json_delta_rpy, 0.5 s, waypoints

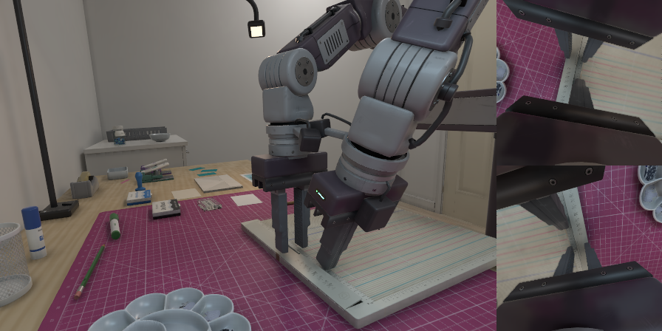R 547 -10 37, 0 0 -100, 100 9 0, 26. L 522 54 33, 5 -42 -90, -100 -10 0, 0. Camera 746 385 245, -31 -93 -18, -94 32 -5

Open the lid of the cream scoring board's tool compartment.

{"right": {"position": {"x": 9.1, "y": 1.9, "z": -4.4}, "rotation": {"roll": 0.7, "pitch": -6.6, "yaw": 0.0}}, "left": {"position": {"x": -0.8, "y": 0.2, "z": -4.9}, "rotation": {"roll": 0.2, "pitch": 0.2, "yaw": 0.0}}}
